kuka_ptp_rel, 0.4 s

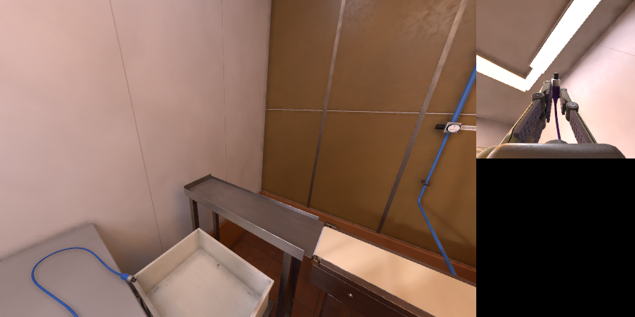R joints -66 116 18 96 13 -50 -5, 446 146 1730, 17 23 96, 98 -16 -14, 13. Torso joints 582. Base. Head -22 19. Camera 242 -36 1354, 87 -36 -33, -38 -92 0

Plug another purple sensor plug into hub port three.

PTP_REL {A1 -0.17, A2 -0.01, A3 -0.13, A4 -0.02, A5 -0.09, A6 0.04, A7 -0.04}
GRIP(0.4)
SET_base({forward -6.0, left 5.6, turn_left 1.84})
